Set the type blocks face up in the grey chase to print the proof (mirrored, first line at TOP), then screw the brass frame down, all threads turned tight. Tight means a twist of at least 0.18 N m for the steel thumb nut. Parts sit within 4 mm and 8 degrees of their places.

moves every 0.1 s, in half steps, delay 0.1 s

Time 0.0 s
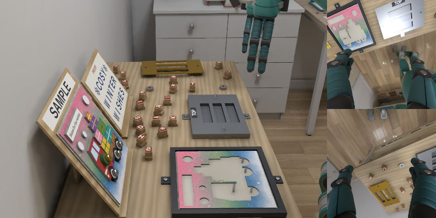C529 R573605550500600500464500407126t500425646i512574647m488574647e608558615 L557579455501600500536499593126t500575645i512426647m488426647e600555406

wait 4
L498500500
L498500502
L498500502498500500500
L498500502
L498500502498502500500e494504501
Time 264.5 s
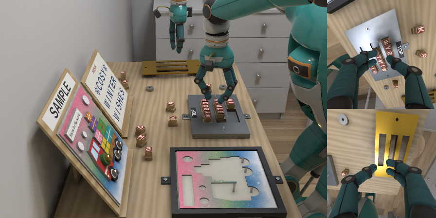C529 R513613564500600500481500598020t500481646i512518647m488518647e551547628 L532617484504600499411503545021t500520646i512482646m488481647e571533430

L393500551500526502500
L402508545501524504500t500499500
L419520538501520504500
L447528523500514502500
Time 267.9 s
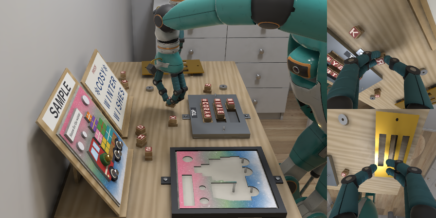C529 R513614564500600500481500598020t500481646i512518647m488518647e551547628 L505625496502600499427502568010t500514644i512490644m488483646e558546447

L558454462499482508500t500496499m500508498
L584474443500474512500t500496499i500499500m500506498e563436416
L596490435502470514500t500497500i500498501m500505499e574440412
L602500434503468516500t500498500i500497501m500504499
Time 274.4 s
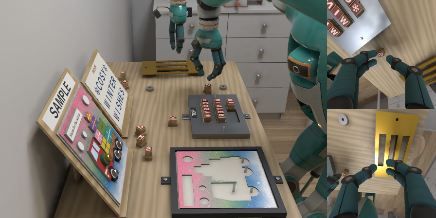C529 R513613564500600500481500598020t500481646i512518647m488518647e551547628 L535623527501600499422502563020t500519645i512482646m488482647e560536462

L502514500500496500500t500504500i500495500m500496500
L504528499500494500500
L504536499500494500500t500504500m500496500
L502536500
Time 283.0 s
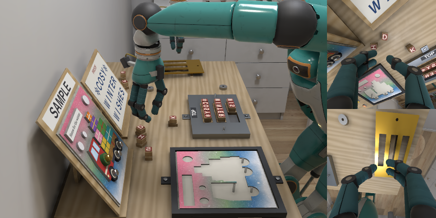C529 R513614564500600500481500598020t500481646i512518647m488518647e551547628 L488620455500600499575501566021t500520645i512482647m488481646e559557432

L489522494498512502500
L498510498
hold
L500502500500500500500
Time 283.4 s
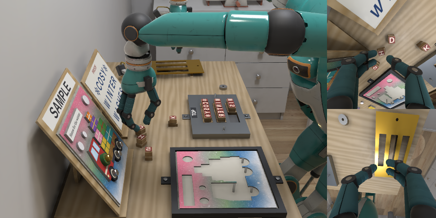C529 R513613564500600500481500598020t500481646i512518647m488518647e551547628 L486623454499600498579502562021t500520645i512482647m488481646e558559433

hold
L500500500
hold
hold
L498514502t500504500i500496500m500496500
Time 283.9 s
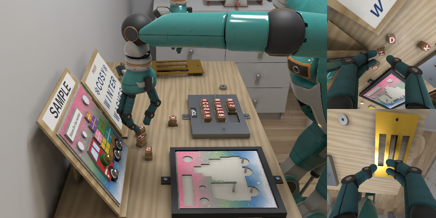C529 R513613564500600500481500598020t500481646i512518647m488518647e551547628 L486623454499600498579502562021t500520645i512482647m488481646e558559433

L498528502500502500500
L498536502i500496500
L498536502
L498530502
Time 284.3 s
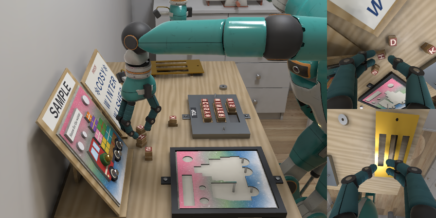C529 R513614564500600500481500598020t500481646i512518647m488518647e551547628 L486630455499600498579502561029t500523645i512478647m488478646e558562433

L500522500
hold
hold
L500500498
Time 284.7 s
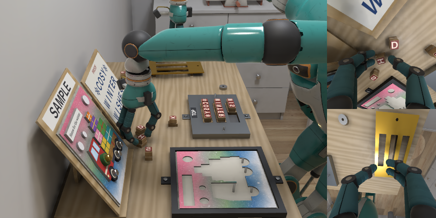C529 R513613564500600500481500598020t500481646i512518647m488518647e551547628 L486632455499600498579502561029t500523645i512477647m488477646e557564433

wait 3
Lt500495500i500505500m500505500
hold
Lt500495500i500505500
Lt500499500i500501500m500501500
Lt500493498i500505499m500505499
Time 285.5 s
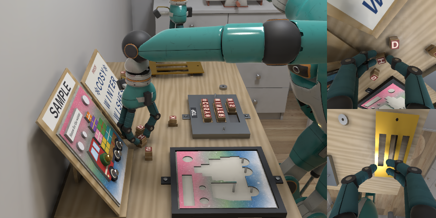C529 R513613564500600500481500598020t500481646i512518647m488518647e551547628 L486632455499600498579502561019t500518645i512482647m488482646e557564433

Lt500498500i500502500m500503500
Lt500494498i500505499m500504499
Lt500491496i500507497m500508497
L500490500t500490496i500507497
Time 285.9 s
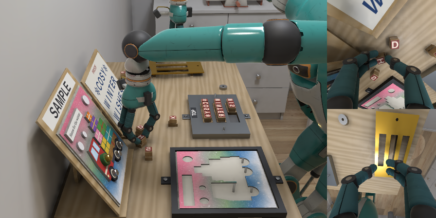C529 R513613564500600500481500598020t500481646i512518647m488518647e551547628 L486632455499600498579502561012t500515644i512487645m488483646e557564433

L500470502t500493497i500505498
L505448503500498500500t500495498i500501500
L511430506500492500500t500496499m500507498
L529436513500472502500t500497499i500498501e525450478
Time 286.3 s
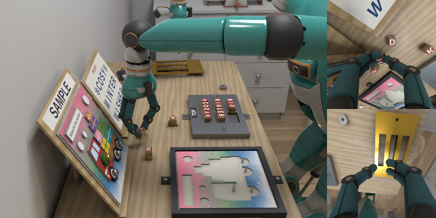C529 R513614564500600500481500598020t500481646i512518647m488518647e551547628 L487622455499600498578502563010t500513644i512491644m488483646e559558432

Re500498498 L557460525503446506500t500498500m500506498e537444455
L576482532503428506500t500498500i500498501m500505499
L587494534505418505500t500499500i500498501
L590498537507414507500
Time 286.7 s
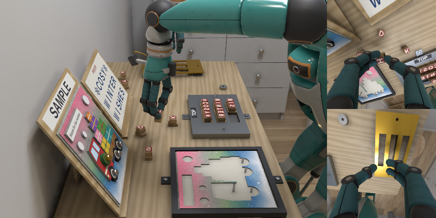C529 R513613564500600500481500598020t500481646i512518647m488518647e551547628 L504616462494600499531503595012t500515645i512489645m488483647e568547422

L592500539507412507500t500499500i500498501m500504499
L592500539509412505500i500498501m500503499e539460477
L590500537509414507500t500499500i500498501e536458486
L592502539511414506500t500499500e533466488
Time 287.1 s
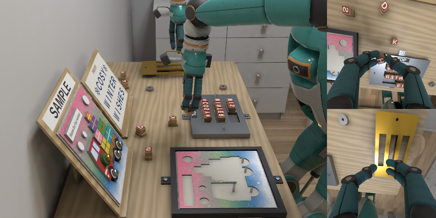C529 R513613564500600500481500598020t500481646i512518647m488518647e551547628 L524616470488599499468497595014t500516645i512487646m488483647e577539416

L592502539513412506500m500502500e529468493
L590502537513412506500t500500499i500499500e526464500
L587500536513414506500
L581512533515422504500i500499500
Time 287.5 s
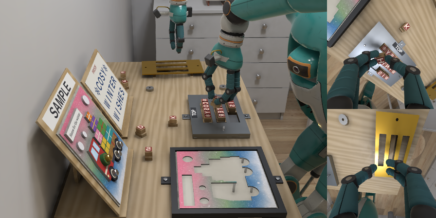C529 R513613564500600500481500598020t500481646i512518647m488518647e551547628 L541617477483599499423488562015t500516645i512486646m488483647e582532416

L563534526513440502500t500499500m500501499
L539548516508462501500t500497500m500502499
L517542507504480499500i500501500m500503499
L505528503t500497499
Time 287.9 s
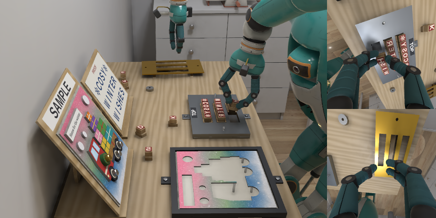C529 R513614564500600500481500598020t500481646i512518647m488518647e551547628 L550625481482598499407483534014t500516645i512486646m488483647e580532418

L498512500500500500500
Lt500499499
Lt500499500m500503499
Li500499500m500502499
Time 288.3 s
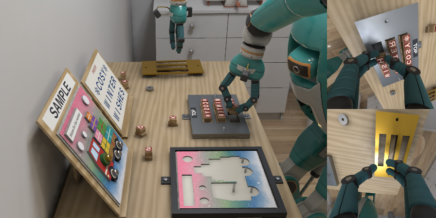C529 R513613564500600500481500598020t500481646i512518647m488518647e551547628 L550626481482598499408483534014t500516645i512487646m488483647e579533418

Lt500499500
hold
hold
L500504510497502496500e491494516
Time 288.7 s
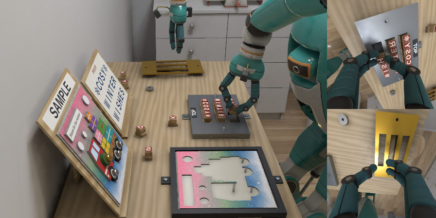C529 R513613564500600500481500598020t500481646i512518647m488518647e551547628 L550626482482598499407483534015t500516646i512486646m488483647e579533418

L497508519497504494500t500499500e480496528
L496510515
L499508506500502498500
L502508500
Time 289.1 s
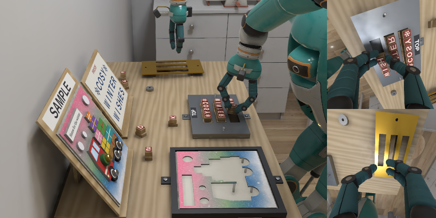C529 R513614564500600500481500598020t500481646i512518647m488518647e551547628 L550628484485599498408486536015t500516646i512486646m488483646e576533422

L502504500499500494500
L498502498499500482500
L494502499500500474500m500501500
L494504501500500478500
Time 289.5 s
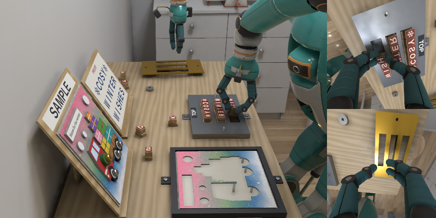C529 R513614564500600500481500598020t500481646i512518647m488518647e551547628 L549629484498600498407499536015t500516646i512486646m488483647e574535422

L496506503502500486500
L498506502
L500506502500500500500
hold
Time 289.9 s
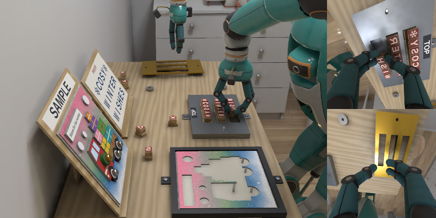C529 R513613564500600500481500598020t500481646i512518647m488518647e551547628 L549630484502600498407503536015t500516646i512486646m488483647e572537423

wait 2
Rt500495500i500505500m500505500 Lm500501500
Lt500501500m500501500
Ri500504500m500504500 Lt500502500i500498500m500498500
Lt500503500i500497500m500497500
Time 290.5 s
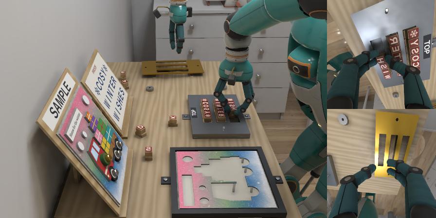C529 R513613564500600500481500598028t500477646i512522647m488522647e551547628 L549630484502600498407503536016t500517646i512485646m488483647e572537423

hold
Lm500499500
R491502497500502500500 L498490500
R477502494500508502500 L498474500m500501500
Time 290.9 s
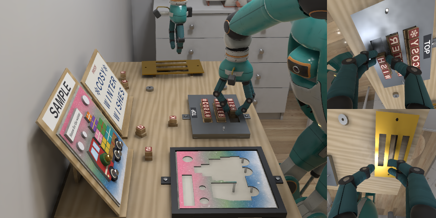C529 R512614564500600500482500598029t500476646i512522647m488523647e550547627 L549630484502600498407503536020t500519646i512483646m488481647e573537423

R456504489501514504500 L495454497500506500500t500501500
R433504485499520506500 L488434490500518500500i500499500e528474487
R411506481499526508500 L470438479500536502500e525484481
R397506477500532510500 L452464466502560500500e512510476
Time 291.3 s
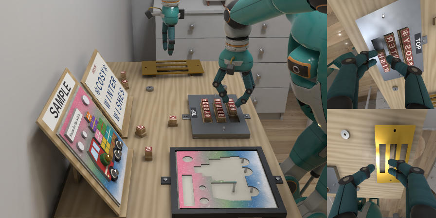C529 R498615561496600500497500600029t500476646i512522647m488523647e544548620 L546617482501600498413502549021t500520646i512482646m488481647e577533420

R390508474498534513500 L440486456502574500500e502526475
R390512476498534511500 L435494452500580500500e496532478
R403514480498528511500 L433494455500582502500e495526485
R427526486497522509500 L435496454500580502500
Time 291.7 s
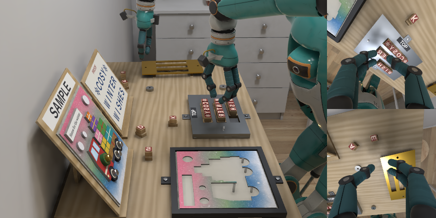C529 R477616556490599500518501598029t500476646i512522647m488523647e536551606 L534615474501600499447502585021t500520646i512482646m488481647e577539416

R452530492499514506500 L437494454500580502500
R475528496499506504500 L438494456500580502500
R489518498 L442496459500574502500
R498508500 L452498466500562502500
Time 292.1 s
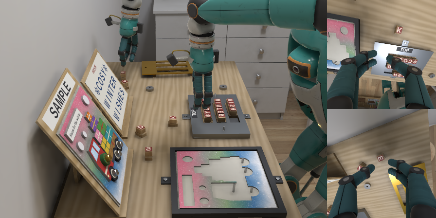C529 R468622554486599501527503596029t500476646i512522647m488523647e533555602 L520614464500600500503500600021t500520646i512482646m488481647e575545414

L463496474500548502500
L477498482500532500500e495502505
L488500492500516500500
hold
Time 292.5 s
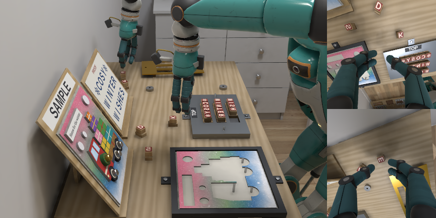C529 R468623554486599500527503596029t500476646i512522647m488523647e533555602 L513614459500600500534500594021t500520646i512482646m488481647e574546415

L500500500
hold
hold
R498514498
R493528497
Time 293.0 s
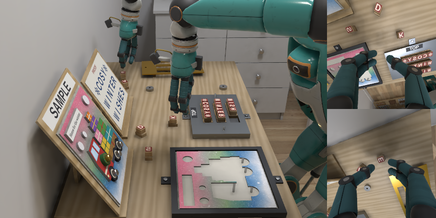C529 R468625554486599500527503596029t500476646i512522647m488523647e533556602 L513613459500600500535500594021t500520646i512482646m488481647e574546415

R493536497
R494536499
R496530499
R496520501
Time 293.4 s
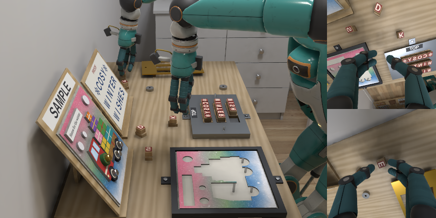C529 R467632554486599500527503596029t500476646i512522647m488523647e532560600 L513614459500600500535500594021t500520646i512482646m488481647e574546415

R498510500
R500504500
hold
hold
Rt500505500i500496500m500496500
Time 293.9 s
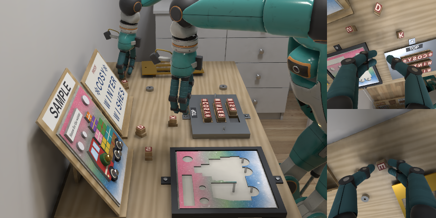C529 R466633554486599500527503596029t500476646i512522647m488523647e532561600 L513614459500600500535500594021t500520646i512482646m488481647e574546415

Rt500506500i500495500m500495500
Rt500506500i500495500m500495500
Rt500502500i500499500m500499500
Rt500507498i500495499m500495499
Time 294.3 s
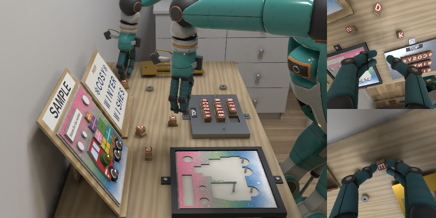C529 R466633554486599500527503596019t500482646i512518647m488518647e532561600 L513614459500600500535500594021t500520646i512482646m488481647e574546415

Rt500501500i500498500m500498500
R500496500t500506498i500496499m500496499
R502478500t500507497i500494498m500495498
R506458499t500506498i500495498m500497499
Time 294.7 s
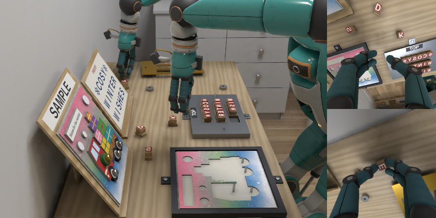C529 R467631554486599500527503596013t500486645i512517647m488514646e532560600 L513614459500600500535500594021t500520646i512482646m488481647e574546415

R515438495502492500500t500504499e509462505
R524428488504480499500t500502500
R536448472508454501500i500496499m500501501
R548474457514428500500t500501500i500497499m500502501
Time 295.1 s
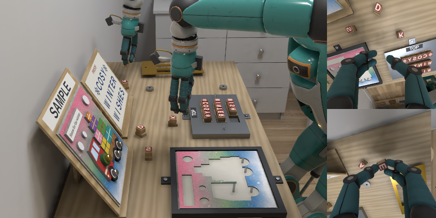C529 R473617550485599501502499600013t500485645i512517647m488513646e534553602 L513613459500600500535500594021t500520646i512482646m488481647e574546415

R554492450516416499500t500501500
R554496446516412497500e500490488
R554500448516412497500t500500499i500498499m500502500e499488484
R556502448516412497500i500498500e497492480
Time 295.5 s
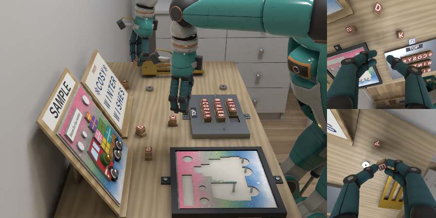C529 R485617539485599504440488579015t500484645i512517646m488515646e534550599 L513613459500600500535500594021t500520646i512482646m488481647e574546415

R554502448516412497500t500501500e496494478
R552500448516412497500t500502500m500499500e496494474
R554498448517412495500t500506498i500495498m500497499e495494468
R556500448517412495500t500505498e494496466
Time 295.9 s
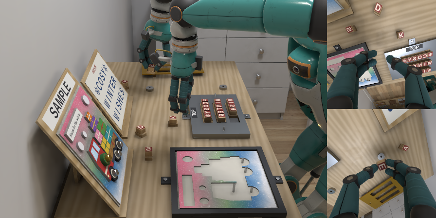C529 R497616527484599506404483523013t500485645i512517647m488514646e533549594 L513613459500600500535500594021t500520646i512482646m488481647e574546415

R554498448515412495500t500503499i500496499m500499500e494498466
R554502450517412495500t500501499e495496460
R554502448517412493500t500501500i500497499m500501501
R554500448517414493500t500501500i500497499
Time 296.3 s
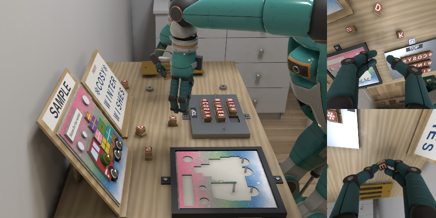C529 R509617516484598508410489457014t500485645i512517647m488514646e532548585 L513614459500600500535500594021t500520646i512482646m488481647e574546415

R554500450517414493500t500501500m500501500
R554500450517412493500m500501500e500496453
R554500448517412493500
R554500448517412493500t500501500i500498500
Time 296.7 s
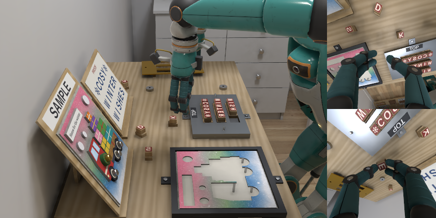C529 R519617507483598510448499415014t500484646i512517647m488515646e532548575 L513614459500600500535500594021t500520646i512482646m488481647e574546415

R554500448517412491500
R554500448519412491500e508498442
R554500448519414491500
R554500448519412491500m500501500
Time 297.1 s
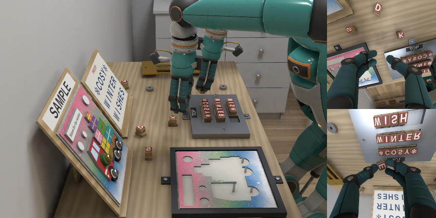C529 R531617495483598512512514402015t500484646i512517647m488515646e533549562 L513614459500600500535500594021t500520646i512482646m488481647e574546415

R554500448517412491500
R554500448519412491500
R552500448518414489500e522502437
R552504450518416489500
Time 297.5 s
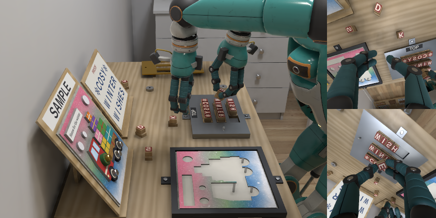C529 R544616483482597514575523438015t500484646i512517647m488516646e537550548 L513613459500600500535500594021t500520646i512482646m488481647e574546415

R544524458515428491500
R531546470511448492500
R516546485505472495500
R505536495
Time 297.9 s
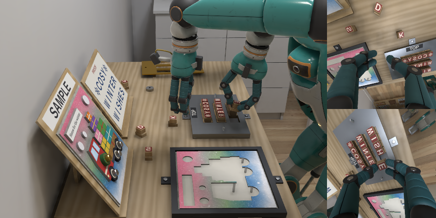C529 R550625477482597515592522467015t500484646i512517647m488516646e540556540 L513614459500600500535500594021t500520646i512482646m488481647e574546415

R502520500
hold
hold
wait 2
R496504511498502498500
